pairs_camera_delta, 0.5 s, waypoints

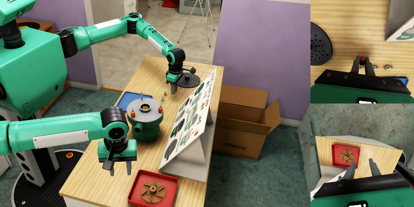R -111 216 838, 0 78 62, -100 4 -5, 42. L 101 -68 1409, 0 78 63, -46 56 -69, 16. Base. Camera 873, 1 -78 -63

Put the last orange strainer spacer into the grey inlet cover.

R: position x=+0 y=+0 z=+0 rotation rx=+0.1 ry=+0.0 rz=+0.0 | L: position x=-81 y=-48 z=-175 rotation rx=+0.1 ry=-0.1 rz=+0.0 grip=-16 | base forward=+0 left=+0 turn_left=+0.0
